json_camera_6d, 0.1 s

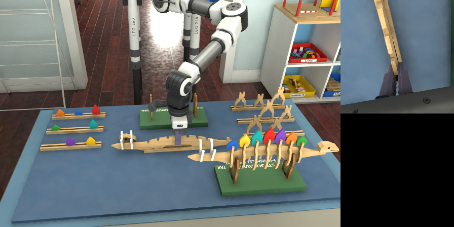R 25 91 1038, -1 81 59, -9 -59 80, 6. Base. Camera 739, 1 -81 -59
{"arm": {"position": [0.025, 0.091, 1.038], "rotation": [-0.996, 0.047, -0.074, -0.087, -0.587, 0.805], "gripper": 0.006}, "base": [0.000, 0.000, 0.000]}

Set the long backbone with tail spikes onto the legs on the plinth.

{"arm": {"position": [0.025, 0.087, 1.035], "rotation": [-0.996, 0.046, -0.073, -0.086, -0.586, 0.806], "gripper": 0.000}, "base": [0.000, 0.000, 0.000]}
